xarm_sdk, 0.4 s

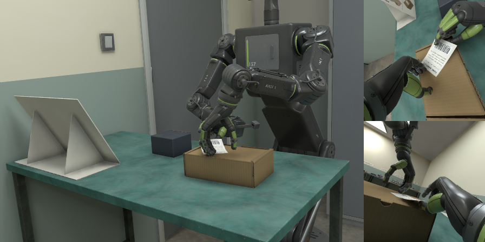R 532 78 95, 85 25 -46, 50 -9 86, 3, tips 16 35 124, 16 62 125, 6 43 74, -10 40 66, -21 39 60. L 588 185 100, -14 20 -97, -44 86 25, 50, tips 15 -14 124, 21 -79 125, 4 -80 125, -12 -80 122, -28 -82 109. Base. Camera 1404 885 399, -67 -72 -19, -72 69 -6
right.set_servo_cartesian([532.1, 77.8, 95.0, 118.3, -11.6, 100.5])
right.set_gripper_position(25)
right.move_thumb(15.7, 35.1, 123.6)
right.move_index(15.5, 62.5, 125.2)
right.move_middle(6.4, 43.3, 73.8)
right.move_ring(-9.7, 40.2, 65.8)
right.move_little(-21.4, 38.8, 59.8)
left.set_servo_cartesian([588.1, 185.5, 99.8, 165.8, -2.0, -152.4])
left.set_gripper_position(445)
left.move_thumb(15.1, -14.4, 124.4)
left.move_index(21.3, -79.5, 125.4)
left.move_middle(3.9, -79.8, 125.4)
left.move_ring(-12.4, -80.4, 121.8)
left.move_little(-27.6, -81.9, 109.1)
base.move(0.0, 0.0, 0.0)

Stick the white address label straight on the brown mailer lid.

right.set_servo_cartesian([533.3, 77.3, 87.7, 118.2, -11.4, 100.5])
right.set_gripper_position(108)
right.move_thumb(13.7, 26.0, 124.6)
right.move_index(15.5, 62.7, 125.2)
right.move_middle(6.3, 43.3, 73.7)
right.move_ring(-9.7, 40.3, 65.6)
right.move_little(-21.4, 38.8, 59.7)
left.set_servo_cartesian([570.7, 183.4, 95.6, 165.2, -2.4, -152.3])
left.set_gripper_position(474)
left.move_thumb(15.3, -14.6, 124.4)
left.move_index(21.4, -79.5, 125.3)
left.move_middle(3.9, -84.8, 126.4)
left.move_ring(-12.4, -80.2, 121.8)
left.move_little(-27.7, -81.9, 109.1)
